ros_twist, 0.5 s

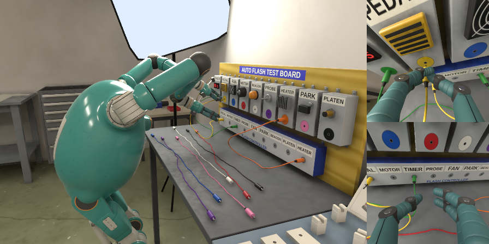R 530 10 143, 84 -15 -51, -11 -99 11, 20, tips 0 -19 145, 12 18 146, -12 19 146. L 638 192 207, 83 14 -55, -7 -93 -35, 0, tips 0 7 142, 12 4 143, -12 -15 146. Base. Camera -30 -1179 462, 30 92 -25, 95 -31 -2

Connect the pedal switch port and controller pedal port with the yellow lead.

right_twist: {linear: {x: 0.000, y: 0.000, z: 0.000}, angular: {x: 0.00, y: 0.00, z: 0.00}}
right_gripper: {position: 0.021}
right_thumb: {thumb_x: 0.000, thumb_y: 0.000, thumb_z: 0.000}
right_index: {index_x: 0.000, index_y: 0.000, index_z: 0.000}
right_middle: {middle_x: 0.000, middle_y: 0.000, middle_z: 0.000}
left_twist: {linear: {x: 0.017, y: 0.001, z: 0.001}, angular: {x: -0.01, y: -0.01, z: 0.00}}
left_gripper: {position: 0.000}
left_thumb: {thumb_x: 0.000, thumb_y: 0.000, thumb_z: 0.000}
left_index: {index_x: 0.000, index_y: 0.000, index_z: 0.000}
left_middle: {middle_x: 0.000, middle_y: 0.000, middle_z: 0.000}
cmd_vel: {linear: {x: 0.000, y: 0.000}, angular: {z: 0.000}}
